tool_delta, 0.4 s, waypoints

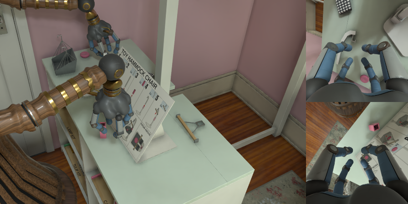R -106 870 870, -3 100 8, 89 -1 45, 43, tips 0 -31 179, 31 0 179, 0 31 179, -31 0 179. L -185 938 1481, 33 94 3, 1 3 -100, 48, tips 0 34 178, 34 0 179, 0 -34 178, -34 0 179. Base. Camera 1038, 3 65 76, 100 -5 0

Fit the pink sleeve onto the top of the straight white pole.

R619502565500490541500t500500500i499500500m500499500r501500500 L543377555491462532501t500500499i500500500m500500500r500500500 B500500500
